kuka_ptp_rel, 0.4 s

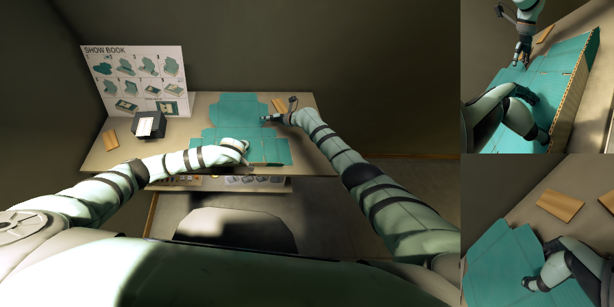R joints 46 25 -34 53 95 -49 82, 618 -97 37, 8 96 -26, 64 -25 -72, 38, tips 13 15 104, 18 67 106, 4 64 106. L joints 41 22 -62 101 36 -88 82, 423 -12 14, 0 0 -100, -94 34 0, 61, tips 12 -2 105, 17 -75 105, 3 -76 105. Torso joints 274. Base. Head 6 56. Camera 104 8 604, 48 5 -88, 10 -100 -1

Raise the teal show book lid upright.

R: PTP_REL {A1 -0.13, A2 0.10, A3 0.36, A4 0.68, A5 0.14, A6 0.10, A7 -1.92}
R: GRIP(34.1)
R: SET_thumb({thumb_x 0.1, thumb_y 2.9, thumb_z 0.3})
R: SET_index({index_x 0.9, index_y -1.6, index_z -0.1})
R: SET_middle({middle_x 0.0, middle_y -5.6, middle_z 0.1})
L: PTP_REL {A1 -0.02, A2 0.03, A3 0.03, A4 0.14, A5 0.02, A6 -0.12, A7 0.04}
L: GRIP(45.6)
L: SET_thumb({thumb_x 0.0, thumb_y -5.8, thumb_z 0.1})
L: SET_index({index_x -0.3, index_y 5.2, index_z 0.1})
L: SET_middle({middle_x -0.3, middle_y 3.0, middle_z -0.5})
